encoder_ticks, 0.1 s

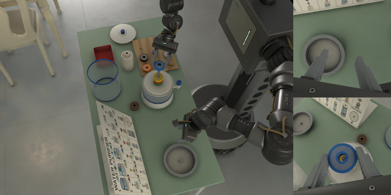R joints 107 19 -106 123 -46 -23 137, 498 9 1014, 39 50 -77, 79 -61 0, 50. L joints 109 60 -117 122 -60 -11 127, 497 348 942, 32 -13 -94, -38 -92 0, 50. Torso joints 726. Camera 750 748 2077, -12 -47 -87, -97 25 0
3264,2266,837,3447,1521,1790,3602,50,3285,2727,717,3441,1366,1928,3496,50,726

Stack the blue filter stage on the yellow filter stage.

3246,2265,831,3443,1527,1774,3589,39,3285,2726,717,3442,1365,1928,3496,50,726
